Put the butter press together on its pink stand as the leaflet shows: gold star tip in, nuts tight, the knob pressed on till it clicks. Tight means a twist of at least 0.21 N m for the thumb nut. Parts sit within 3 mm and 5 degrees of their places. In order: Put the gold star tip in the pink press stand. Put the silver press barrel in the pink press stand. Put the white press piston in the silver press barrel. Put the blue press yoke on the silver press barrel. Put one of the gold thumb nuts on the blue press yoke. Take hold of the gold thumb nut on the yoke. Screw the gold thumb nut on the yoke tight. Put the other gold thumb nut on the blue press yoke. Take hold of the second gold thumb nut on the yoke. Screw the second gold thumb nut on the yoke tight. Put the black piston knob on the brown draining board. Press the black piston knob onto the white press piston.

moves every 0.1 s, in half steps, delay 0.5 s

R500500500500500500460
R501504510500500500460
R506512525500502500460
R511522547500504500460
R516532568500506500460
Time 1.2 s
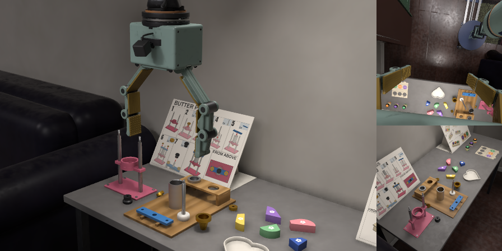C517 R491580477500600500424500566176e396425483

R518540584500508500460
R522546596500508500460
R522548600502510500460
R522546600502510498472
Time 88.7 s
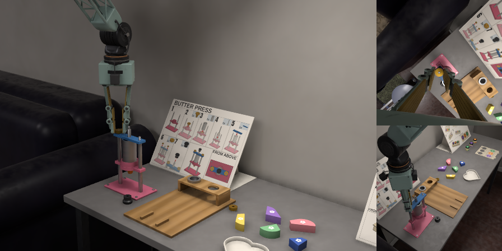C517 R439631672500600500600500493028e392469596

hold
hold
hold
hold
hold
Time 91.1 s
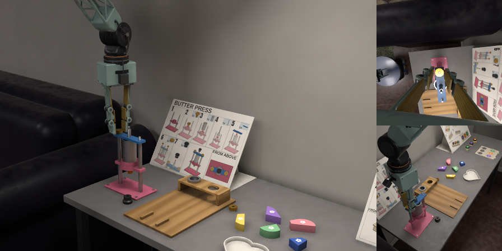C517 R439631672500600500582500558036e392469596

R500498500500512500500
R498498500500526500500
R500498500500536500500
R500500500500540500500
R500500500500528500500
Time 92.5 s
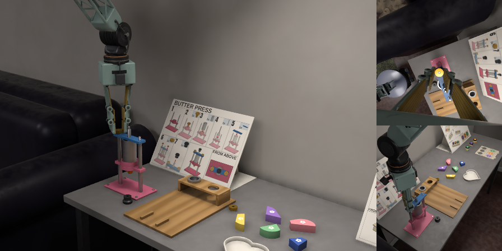C517 R439631672500600499594500535028e392469596

hold
hold
R500500500500502500500
R500500500500506500500
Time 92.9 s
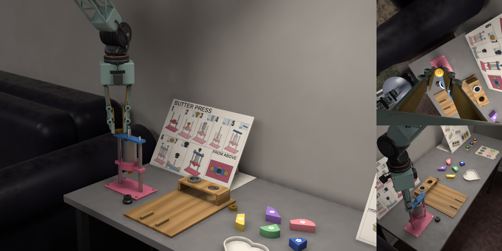C517 R439631672500600499599500514029e392470596

R500500500500524500500
R500500500500546500500
R500500500500558500500
R500500500502554500500
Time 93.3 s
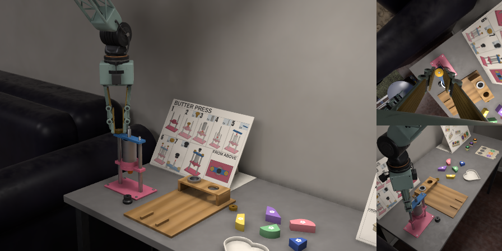C517 R439631672500600499600500509029e392470596

R500500500500534500500
hold
R498498500500504500500
hold
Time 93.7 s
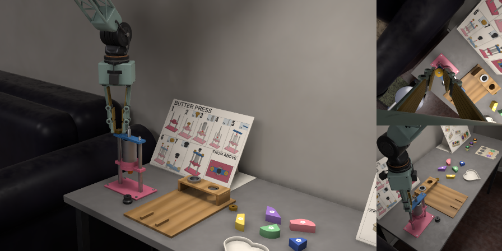C517 R439631672500600499599500487028e392470596

hold
R500498500498502500510
R500498500498502502509
hold
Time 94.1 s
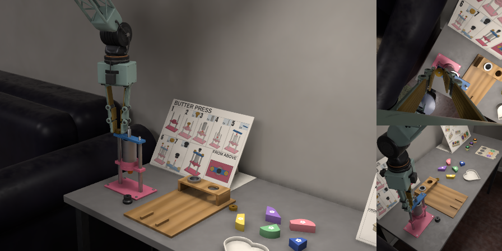C517 R439631672500600499595500468028e392470596

R500502500500500500500
R500502500
hold
R500498500500494500500
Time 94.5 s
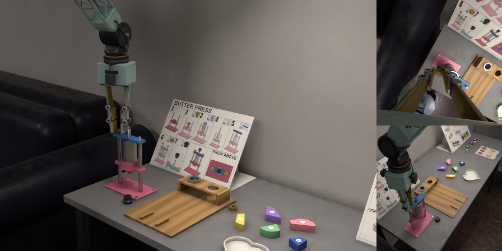C517 R439631672500600500594499467033e392469595

R500500500500466500500
R500500500500436500500
R500500500500420500500
R500500500500416500500
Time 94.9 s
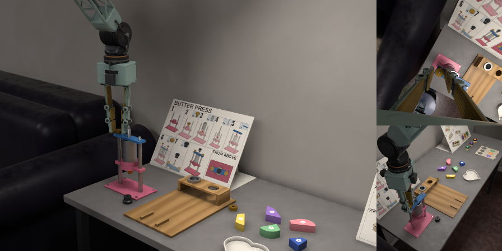C517 R439631672500600499594500467037e392469596

R500500500500416500500
R500500500500416500500
R500500500500416500500
R500500500500416500500
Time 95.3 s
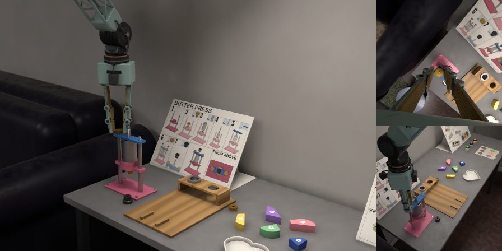C517 R439631672500600500600500497037e392469596

R500500500500418500500
R500500500500418500500
R500500500500438500500
R500500500498470500500
